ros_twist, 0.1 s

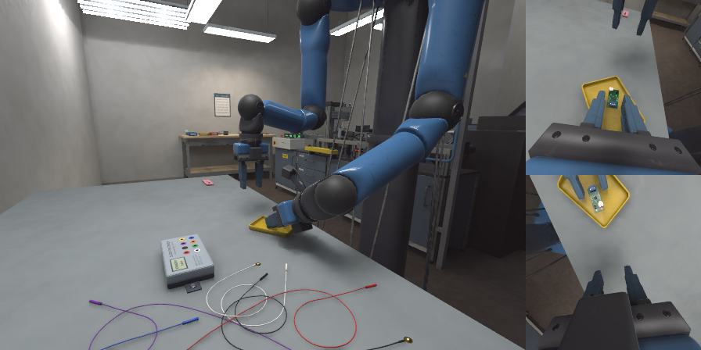R 367 -147 91, 0 0 -100, 99 -14 0, 40. L 376 1 25, -1 -85 -52, -100 1 0, 31. Base. Camera 730 495 271, -52 -83 -20, -85 53 1

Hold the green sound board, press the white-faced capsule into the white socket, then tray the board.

right_twist: {linear: {x: 0.000, y: 0.000, z: 0.000}, angular: {x: 0.00, y: 0.00, z: 0.00}}
right_gripper: {position: 0.040}
left_twist: {linear: {x: 0.003, y: 0.028, z: 0.097}, angular: {x: 0.00, y: 0.00, z: 0.00}}
left_gripper: {position: 0.031}
cmd_vel: {linear: {x: 0.000, y: 0.000}, angular: {z: 0.00}}
